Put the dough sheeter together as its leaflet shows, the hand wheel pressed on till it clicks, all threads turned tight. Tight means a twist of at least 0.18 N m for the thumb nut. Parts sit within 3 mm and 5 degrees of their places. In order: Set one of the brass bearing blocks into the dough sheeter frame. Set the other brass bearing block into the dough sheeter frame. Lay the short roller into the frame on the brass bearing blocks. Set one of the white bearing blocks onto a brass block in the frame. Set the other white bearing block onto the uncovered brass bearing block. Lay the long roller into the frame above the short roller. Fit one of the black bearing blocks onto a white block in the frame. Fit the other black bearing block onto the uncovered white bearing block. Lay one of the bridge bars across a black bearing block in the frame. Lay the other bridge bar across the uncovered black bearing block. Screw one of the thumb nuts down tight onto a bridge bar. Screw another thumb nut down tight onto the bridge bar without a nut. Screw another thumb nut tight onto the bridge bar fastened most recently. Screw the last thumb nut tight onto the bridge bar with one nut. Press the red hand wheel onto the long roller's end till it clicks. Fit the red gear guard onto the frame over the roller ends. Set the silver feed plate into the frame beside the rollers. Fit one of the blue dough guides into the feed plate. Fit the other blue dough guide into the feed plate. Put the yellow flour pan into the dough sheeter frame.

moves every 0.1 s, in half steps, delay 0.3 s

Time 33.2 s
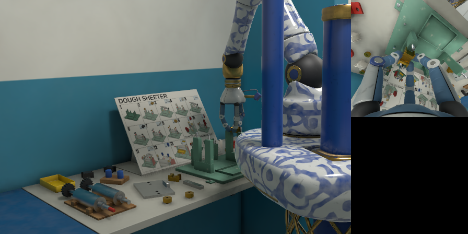C508 R552565612500600500425500434020t500474650i511508649m489508650e568439564

hold
R500504500e494502500
R500524500e486512514
R500548500e480522531
R501564501e479530544
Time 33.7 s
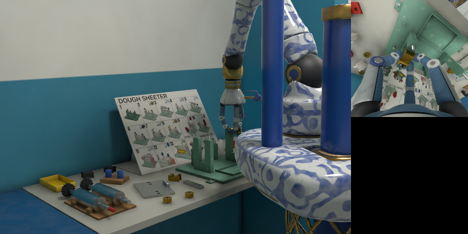C508 R553566612500600500425500434019t500474650i511508649m489508649e567439564

R503564500e480534545
R501558499501500501500e485532541
R500548500e489528534
R500528500e493518521
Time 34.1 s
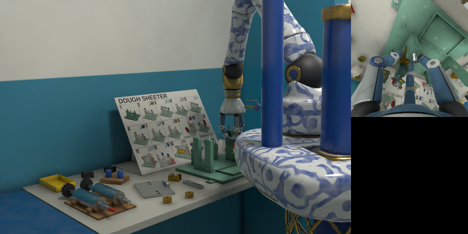C508 R553578612500600499425500434019t500474650i511508649m489508649e563445572

hold
hold
R500502500
hold
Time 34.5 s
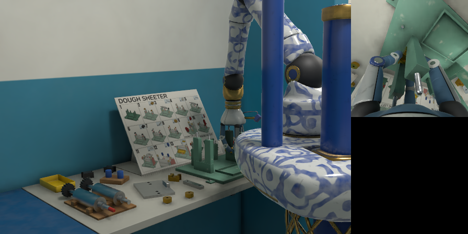C508 R553584612500600500425500434019t500474650i511508649m490508649e562448577

R501498501
R503496503
R503500503
R503504503
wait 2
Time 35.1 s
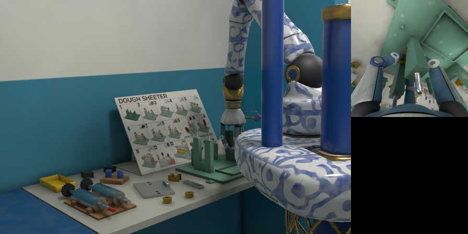C508 R553584612500600500425500434019t500474650i510508649m490508649e562448577

R501500501
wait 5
Rt500493499i504503500m496503500
Rt500495498
Rt500495498i505502500m495502500
Rt500492500i505501500m495501500
Rt500495501i506500499m494500499
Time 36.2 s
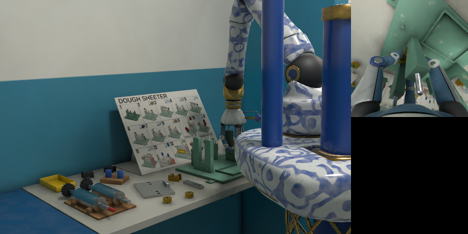C508 R553584612500600500425500434025t500471648i512511649m488511649e562448577

Ri506500499m494500499
Rt500500501i507503501m493502500
Ri508505503m492504502
Ri503503502m497503502
